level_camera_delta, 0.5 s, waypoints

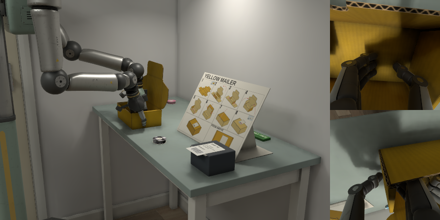R -108 495 1583, 23 93 29, -40 -18 90, 7, tips 0 -13 144, 23 11 145, 0 12 145, -23 13 146. L -143 505 1739, 0 100 0, -42 0 91, 36, tips 0 28 145, 23 -26 147, 0 -26 147, -23 -26 147. Base. Camera 526, 0 27 96, 100 0 0

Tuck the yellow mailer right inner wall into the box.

R500502500500500500520t500490500i500509501m500509500r500509500 L497509500500500501499t500500500i500500501m500500501r500500501
